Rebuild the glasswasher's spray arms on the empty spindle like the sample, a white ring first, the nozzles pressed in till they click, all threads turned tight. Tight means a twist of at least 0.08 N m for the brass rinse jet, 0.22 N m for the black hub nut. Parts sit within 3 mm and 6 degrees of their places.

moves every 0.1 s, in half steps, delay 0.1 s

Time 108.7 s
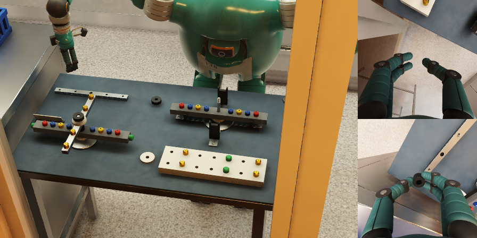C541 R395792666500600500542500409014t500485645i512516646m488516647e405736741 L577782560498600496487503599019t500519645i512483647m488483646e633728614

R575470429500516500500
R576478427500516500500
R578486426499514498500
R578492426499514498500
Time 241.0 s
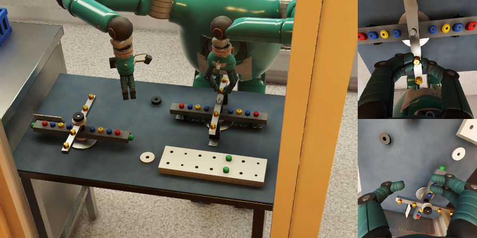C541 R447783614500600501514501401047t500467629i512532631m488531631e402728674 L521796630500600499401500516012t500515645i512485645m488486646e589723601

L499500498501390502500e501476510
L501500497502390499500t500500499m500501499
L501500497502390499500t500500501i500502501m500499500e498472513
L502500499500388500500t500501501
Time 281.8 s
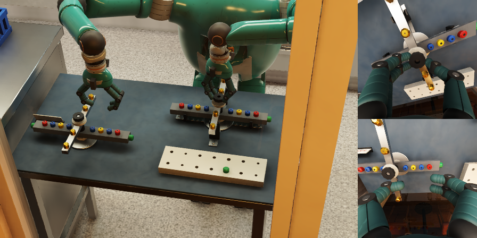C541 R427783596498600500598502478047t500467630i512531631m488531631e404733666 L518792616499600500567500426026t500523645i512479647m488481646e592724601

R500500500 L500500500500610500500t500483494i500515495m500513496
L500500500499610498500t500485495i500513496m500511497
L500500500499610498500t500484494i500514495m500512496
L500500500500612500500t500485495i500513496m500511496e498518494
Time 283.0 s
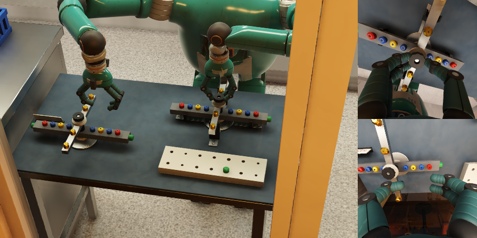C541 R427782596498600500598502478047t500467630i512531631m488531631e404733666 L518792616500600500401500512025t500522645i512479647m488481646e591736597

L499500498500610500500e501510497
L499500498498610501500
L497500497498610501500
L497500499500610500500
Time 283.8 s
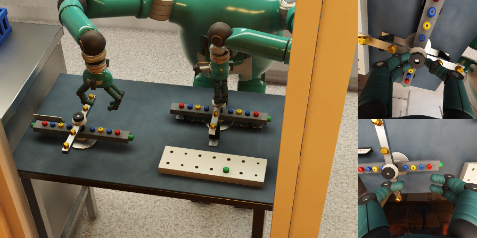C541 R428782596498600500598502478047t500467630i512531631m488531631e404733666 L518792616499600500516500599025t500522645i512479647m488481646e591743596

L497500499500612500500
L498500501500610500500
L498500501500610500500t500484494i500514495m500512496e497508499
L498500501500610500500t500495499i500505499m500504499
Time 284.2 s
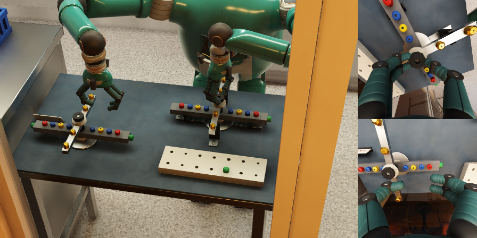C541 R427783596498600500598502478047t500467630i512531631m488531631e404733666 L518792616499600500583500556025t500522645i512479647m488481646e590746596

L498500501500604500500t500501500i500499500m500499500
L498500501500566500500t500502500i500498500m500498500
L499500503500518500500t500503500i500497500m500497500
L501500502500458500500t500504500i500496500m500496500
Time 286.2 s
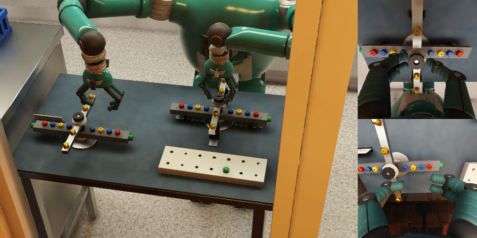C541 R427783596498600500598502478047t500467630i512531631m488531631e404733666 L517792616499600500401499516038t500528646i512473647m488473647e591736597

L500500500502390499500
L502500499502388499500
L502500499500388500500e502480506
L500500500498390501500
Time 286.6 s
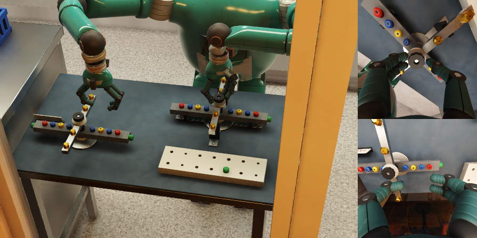C541 R427783596498600500598502478047t500467630i512531631m488531631e404733666 L518792616500600500427500431038t500528646i512473647m488473647e591732599

L500500500500390500500
L502500499501390502500e503478508
L502500499501388502500
L502498499500390500500
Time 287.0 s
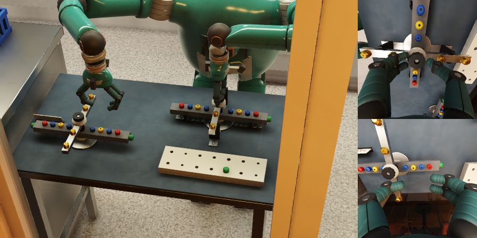C541 R427782596498600500598502478047t500467630i512531631m488531631e404733666 L518792616499600500500500400038t500528646i512473647m488473647e592727600

L500500500502390499500t500496500i500505500m500504500
L500500500500388500500t500495500i500506500m500505500e499476509
L500500500500396500500t500495500i500506500m500505500
L500500500500434500500t500495500i500506500m500505500
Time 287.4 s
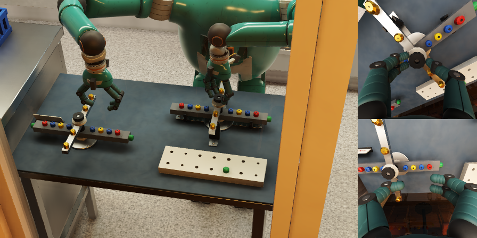C541 R427783596498600500598502478047t500467630i512531631m488531631e404733666 L518792616500600500573500431031t500524646i512477647m488477647e592723602

L501500502t500499500i500501500m500505500
Li500500499m500505500
L501500502500500500500t500493498i500506498m500503499
Lt500485495i500513496m500509497
L500500500500508500500t500482494i500514496m500511496
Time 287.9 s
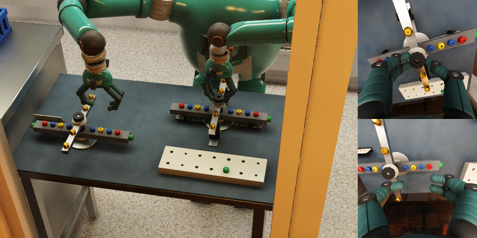C541 R427783596498600500598502478047t500467630i512531631m488531631e404733666 L518792616500600500585500447028t500524646i512479647m488480647e592722602

L500500500500546500500t500480492i500515495m500513495
L500500500500586500500t500480492i500516495m500513495
L500500500500606500500t500479492m500514495e500518494
L500500500500612500500t500478491i500518494m500515494
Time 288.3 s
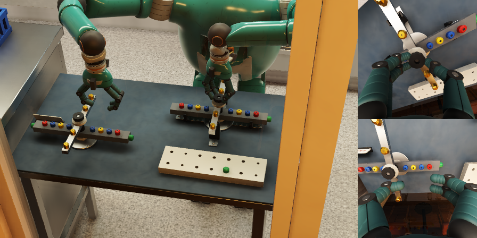C541 R427783596498600500598502478047t500467630i512531631m488531631e404733666 L518792616499600500564500423026t500523645i512479647m488480646e592724601

L500500500500612500500
L500500500500612500500
L500500500498612501500e499512496
L500500500498612501500
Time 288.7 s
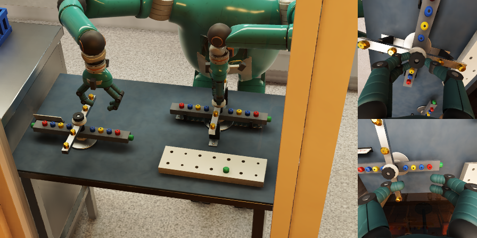C541 R427783596498600500598502478047t500467630i512531631m488531631e404733666 L518793616499600501477501403026t500522645i512479647m488481646e592730599

L500500500497612499500
L501500497500612500500
L501500497500612500500t500480492i500517494m500513495
L499500498498610501500t500478491i500519493m500515494
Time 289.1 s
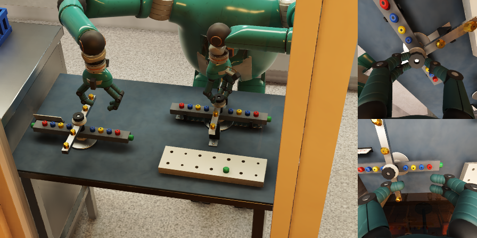C541 R427783596498600500598502478047t500467630i512531631m488531631e404733666 L518793616499600501413500450026t500522645i512479647m488481646e591734598

L499500498498612501500e497514497
L499500498500612500500
L499500498500612500500
L499500496498612501500
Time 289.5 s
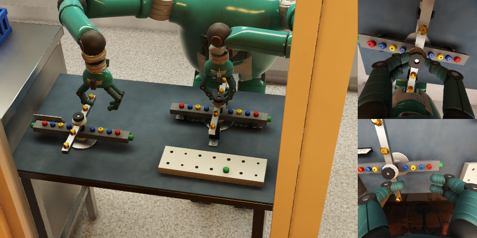C541 R428782596498600500598502478047t500467630i512531631m488531631e404734666 L518793616500600501404500529025t500522645i512479647m488481646e591738597

L499500496499610503500e501514497
L499500496501610502500
L497500497500612500500
L497500499500612500500
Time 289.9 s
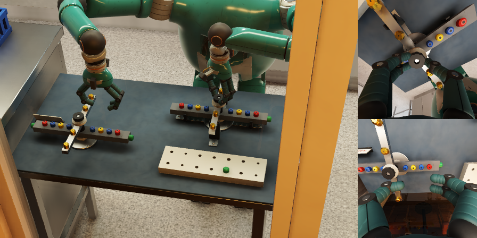C541 R428782596498600500598502478047t500467630i512531631m488531631e404733666 L518793616500600501456499590025t500522645i512479647m488481646e591741596

L497500499500610500500e501510497
L497500499498610501500
L497500499498612501500
L497500499500612500500
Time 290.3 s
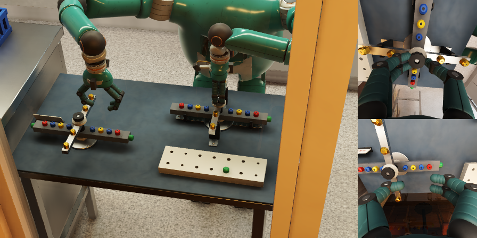C541 R428783596498600500598502478047t500467630i512531631m488531631e404734666 L518793616500600500535500594025t500522645i512479647m488481646e591744596

L496500499502612499500
L496500499500612500500t500483494i500514496m500511496e499510498
L498500501501612502500t500494498i500505499m500504499
L498500501500606500500t500501500i500499500m500499500
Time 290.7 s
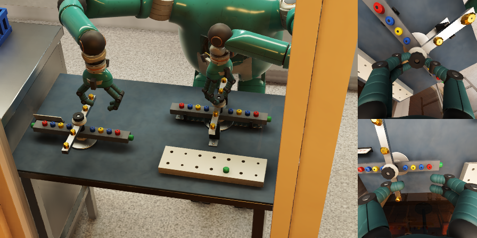C541 R428782596498600500598502478047t500467630i512531631m488531631e404733666 L518793616499600500592500538026t500523645i512479647m488481646e590747596

L498500501500566500500t500502500i500498500m500498500
L498500501500516500500t500503500i500497500m500497500
L499500503500458500500t500504500i500496500m500496500
L499500503500414500500
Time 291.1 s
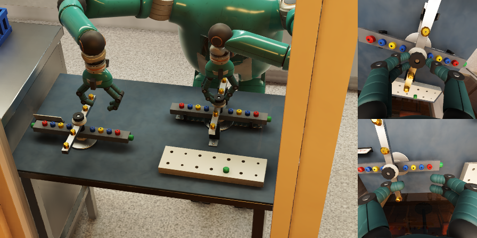C541 R427783596498600500598502478047t500467630i512531631m488531631e404733666 L518793616499600500600501506032t500526646i512476647m488478646e590748595

L499500503500394500500e503484501
L500500500500390500500m500498500
L500498500500388500500m500498500
L500500500501388502500m500498500e503482503
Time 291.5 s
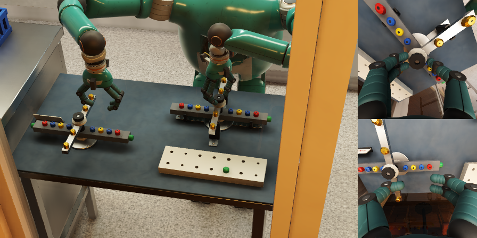C541 R427783596498600500598502478047t500467630i512531631m488531631e404734666 L518793616500600500568500573037t500529646i512474647m488475646e590745596

L500500500501388502500
L500500500500388500500
L500502500500390500500
L497500499500390500500e503482501
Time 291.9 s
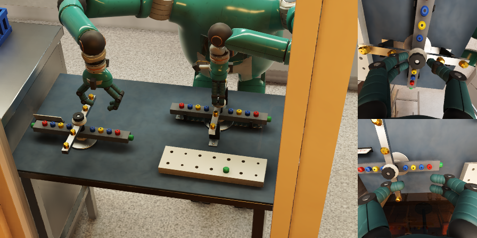C541 R427783596498600500598502478047t500467630i512531631m488531631e404733666 L518793616499600500502500600038t500529646i512474647m488473646e591743596

L497498499500388500500
L500498500500388500500
L500500500501390502500
L500502500501390502500e501484504
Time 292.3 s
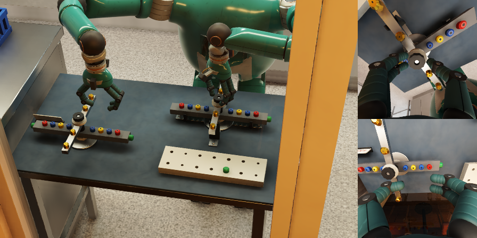C541 R427783596498600500598502478047t500467630i512531631m488531631e404733666 L518793616500600500422500563038t500529646i512474647m488473646e591739597

L499500498500390500500
L499498498500390500500
L500500500500388500500e504478505
L500500500500388500500
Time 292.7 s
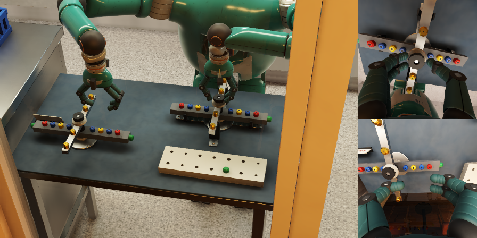C541 R427783596498600500598502478047t500467630i512531631m488531631e404733666 L517793616499600500401499486038t500529646i512474647m488473646e591734598

L500500500501390502500
L500498500501390502500
L502500499502388499500e502480506
L501500497502388499500
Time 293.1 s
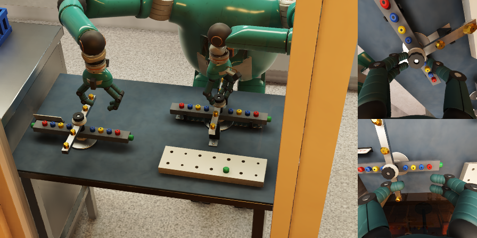C541 R427782596498600500598502478047t500467630i512531631m488531631e404733666 L518793616499600500442500418038t500529646i512474647m488473646e592731599

L499500498500390500500
L502500499500390500500
L503500501500390500500e501476508
L501500502500388500500t500495500i500505500m500504500
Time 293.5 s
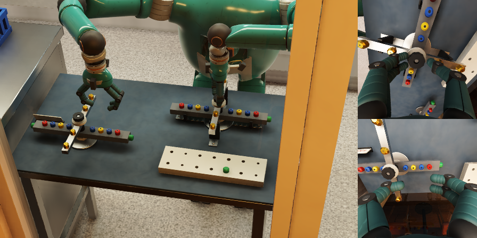C541 R427783596498600500598502478047t500467630i512531631m488531631e404733666 L518793616499600500520500402038t500529646i512474647m488473646e592727600

L500500500500388500500i500506500m500505500
L500500500500396500500t500494500i500506500
L500500500500436500500t500494500i500506500m500505500
L500500500500474500500t500499499i500501499m500505500
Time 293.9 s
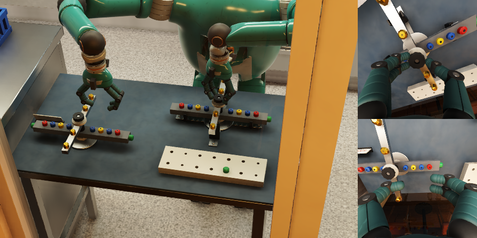C541 R427783596498600500598502478047t500467630i512531631m488531631e404733666 L518793616500600500582500443030t500525646i512478647m488478646e592723601

Lt500498499i500502499m500501500
L500500500t500490496i500508497m500505498
L500500500500508500500t500481493i500514495m500511496
L500500500500546500500t500476490i500518493m500516494e504502499
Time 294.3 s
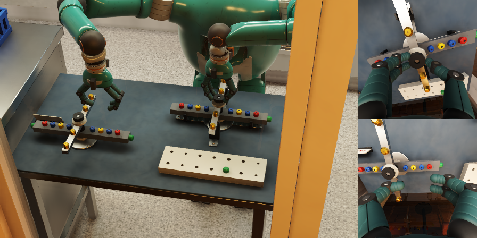C541 R427783596498600500598502478047t500467630i512531631m488531631e404733666 L518793616500600500584500446028t500524645i512479647m488479646e592723601

L500500500500588500500t500477491i500518494
L498498501500608500500
L498498501500610500500
L498500501500612500500
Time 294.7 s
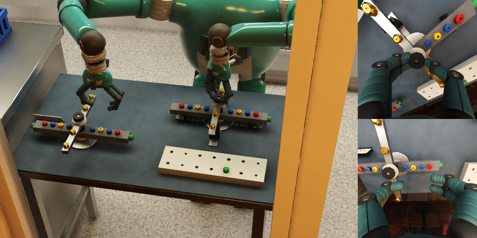C541 R427783596498600500598502478047t500467630i512531631m488531631e404733666 L518793616500600500537500407026t500522645i512479647m488479646e592727600

L498500501500612500500e496516495
L498498501500610500500
L500498500498610501500
L500500500498612501500
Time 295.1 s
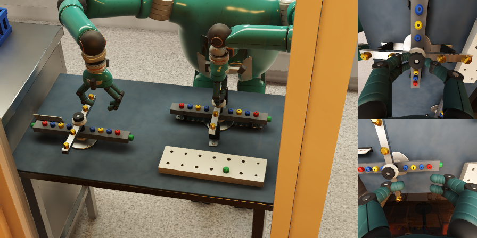C541 R427782596498600500598502478047t500467630i512531631m488531631e404733666 L518793616499600501458500409026t500522645i512479647m488479646e592731599

L500500500500612500500
L500500500500610500500e495512498
L500498500498612501500
L500500500498612501500
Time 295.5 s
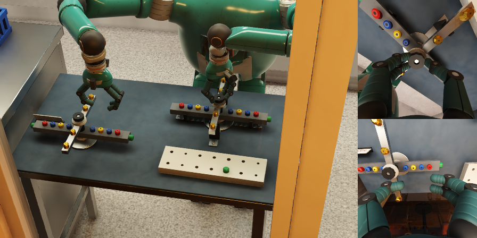C541 R427782596498600500598502478047t500467630i512531631m488531631e404733666 L518793616499600501405500469026t500522645i512479647m488479646e591735598

L500500500500612500500
L500498500500612500500
L499498498498612501500e499510498
L499500498498612501500
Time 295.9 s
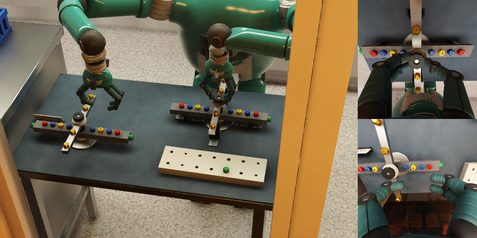C541 R427783596498600500598502478047t500467630i512531631m488531631e404733666 L518793616500600500413499549026t500522645i512480647m488479646e591739597

L499500498500612500500
L499498498500612500500
L499498498500612500500
L499500498500610500500e497510499
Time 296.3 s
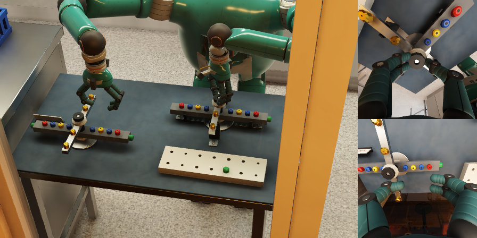C541 R428782596498600500598502478047t500467630i512531631m488531631e404733666 L518793616500600500476500597026t500523645i512480647m488479646e591742596

L499500498500612500500
L499500498500612500500
L499500498500612500500
L499498498500612500500
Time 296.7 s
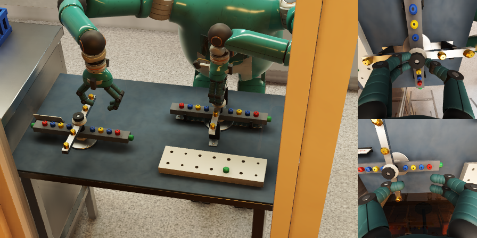C541 R427782596498600500598502478047t500467630i512531631m488531631e404733666 L518793616500600500554500584026t500523645i512480647m488480646e590745596

L499500498500610500500t500483494i500513496m500512496e497512499
L497500499500612500500t500494499i500505499m500504499
L497498499500604500500t500501500i500499500m500499500
L498500501500568500500t500502500i500498500m500498500
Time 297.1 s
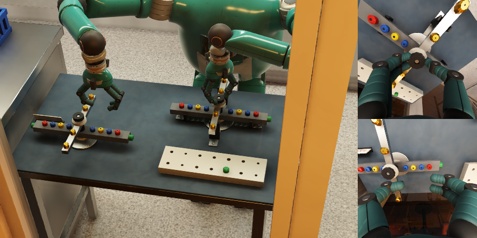C541 R428783596498600500598502478047t500467630i512531631m488531631e404733666 L518793616499600500598500519028t500524646i512479647m488479646e590748595

L500500500500518500500t500502500i500497500m500496500
L500500500500460500500t500503500i500496500m500496500e504488501
L500500500500414500500t500502499
L499500503500394500500
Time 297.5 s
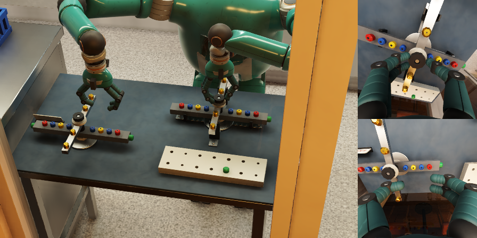C541 R427783596498600500598502478047t500467630i512531631m488531631e404734666 L518793616499600500598501520035t500527646i512476647m488476646e590747595

L499500503500388500500i500498500m500498500
L500500500501388502500
L500500500501390502500e505484502
L500500500500390500500
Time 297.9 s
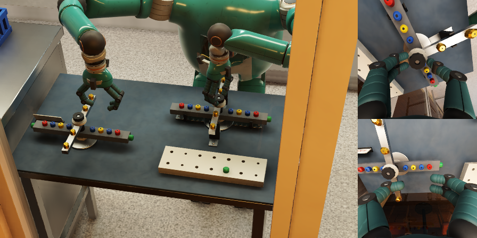C541 R427782596498600500598502478047t500467630i512531631m488531631e404733666 L518793616499600500553500585038t500528645i512474647m488474646e591745596

L498500501500388500500
L500502500500390500500e501486502
L500500500500388500500
L500498500501390502500
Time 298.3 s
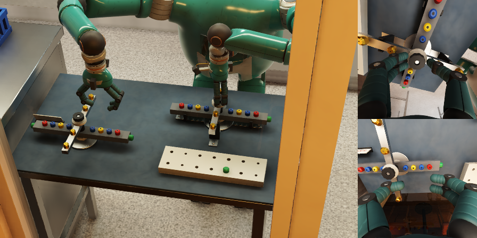C541 R427783596498600500598502478047t500467630i512531631m488531631e404734666 L518793616500600500474500597038t500528645i512473647m488473646e591741596

L498500501501390502500e501484504
L499500498500390500500
L499500498500388500500
L500500500500388500500e501482504
